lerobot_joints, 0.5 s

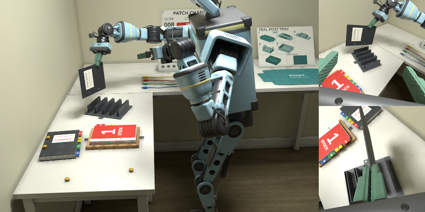R joints 87 30 -63 67 -82 71 -32, 628 -131 1112, 23 64 -73, 90 -43 -10, 2. L joints 29 51 34 136 -71 83 -7, 322 286 1284, 54 -78 -32, -83 -55 -5, 110. Torso joints 507. Base. Camera 317 1637 1692, -1 -90 -43, -100 3 -2
{"right_j1.pos": 87.5, "right_j2.pos": 30.1, "right_j3.pos": -62.6, "right_j4.pos": 66.7, "right_j5.pos": -82.0, "right_j6.pos": 70.8, "right_j7.pos": -31.8, "right_grip.pos": 1, "left_j1.pos": 28.6, "left_j2.pos": 51.4, "left_j3.pos": 34.2, "left_j4.pos": 136.0, "left_j5.pos": -71.1, "left_j6.pos": 82.9, "left_j7.pos": -7.1, "left_grip.pos": 100, "t1.pos": 507.5, "forward.pos": 0.0, "left.pos": 0.0, "turn_left.pos": 0.0}

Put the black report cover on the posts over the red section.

{"right_j1.pos": 80.4, "right_j2.pos": 32.2, "right_j3.pos": -60.2, "right_j4.pos": 81.9, "right_j5.pos": -82.4, "right_j6.pos": 56.7, "right_j7.pos": -7.3, "right_grip.pos": 0, "left_j1.pos": 28.6, "left_j2.pos": 51.4, "left_j3.pos": 34.2, "left_j4.pos": 136.1, "left_j5.pos": -71.1, "left_j6.pos": 82.9, "left_j7.pos": -7.1, "left_grip.pos": 100, "t1.pos": 507.4, "forward.pos": 0.0, "left.pos": 0.1, "turn_left.pos": 0.0}
